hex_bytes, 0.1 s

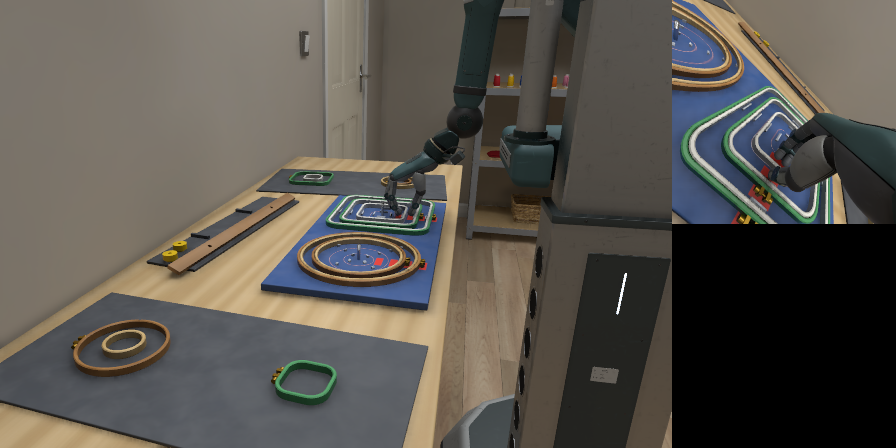R 158 364 1109, -1 100 1, -97 -2 23, 13, tips 15 33 124, 21 61 125, 4 61 125. Base. Camera 400, 0 34 94, 100 0 0

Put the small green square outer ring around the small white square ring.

8008027D5800800800DBE800800800800800800800800800800800800
